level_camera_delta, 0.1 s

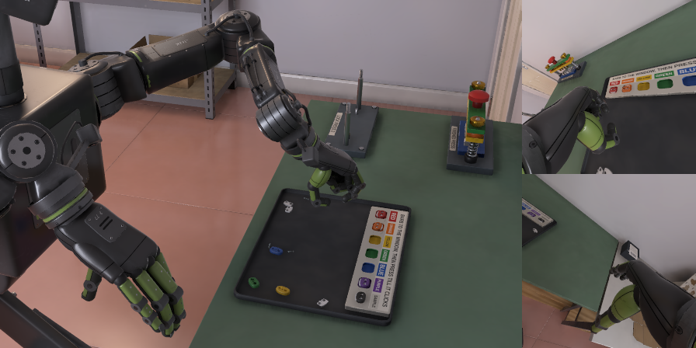R -153 577 657, 0 100 0, 94 0 -33, 96, tips 15 -12 123, 21 106 124, 4 106 125, -13 107 122, -28 104 102. L 143 752 1135, 3 100 0, -95 3 -31, 12, tips 18 -28 107, 17 -66 108, 6 -43 74, -10 -41 64, -21 -39 59. Base. Camera 789, 0 52 86, 100 0 0

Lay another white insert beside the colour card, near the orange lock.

R500500500500500500500 L458505515500468501499t500500500i500500500m500500500r501500501l500500500 B500500500
